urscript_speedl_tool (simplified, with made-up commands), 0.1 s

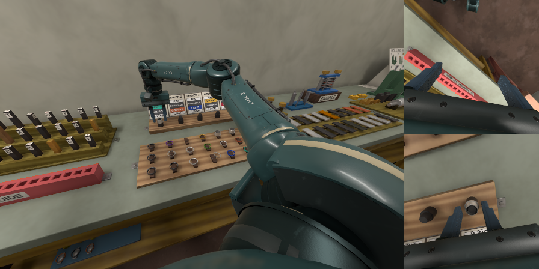R -195 296 548, 0 100 0, -96 0 -29, 38. L -426 126 36, 0 100 0, -67 0 -74, 110. Base. Head -48 35. Camera 333, 0 57 82, 100 0 0

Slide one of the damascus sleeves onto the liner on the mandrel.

right: speedl(in_tool([-0.001, -0.002, -0.027, 0.00, 0.00, 0.00]), a=5)
right: rq_move(167)
left: speedl(in_tool([0.000, 0.000, 0.000, 0.00, 0.00, 0.00]), a=5)
left: rq_move(0)
set_base([0.000, 0.000, 0.00])
set_head([0.00, 0.00])
